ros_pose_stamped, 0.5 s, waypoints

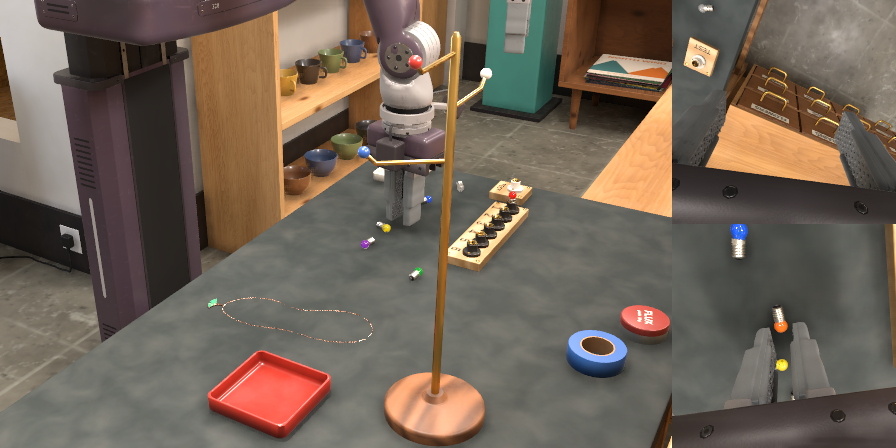R 491 -144 21, 0 0 -100, 99 -14 0, 17. L 528 150 202, 0 -1 -100, -28 96 -1, 94. Camera 945 -1073 526, -46 76 -45, 86 51 -1
right_pose: {position: {x: 0.4913, y: -0.1436, z: 0.0213}, orientation: {x: -0.755, y: -0.656, z: 0.000, w: 0.001}}
right_gripper: {position: 0.0172}
left_pose: {position: {x: 0.5281, y: 0.1500, z: 0.2020}, orientation: {x: 0.140, y: -0.990, z: 0.005, w: 0.000}}
left_gripper: {position: 0.0940}

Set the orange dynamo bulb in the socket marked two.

right_pose: {position: {x: 0.4913, y: -0.1440, z: 0.0144}, orientation: {x: -0.755, y: -0.656, z: 0.000, w: 0.001}}
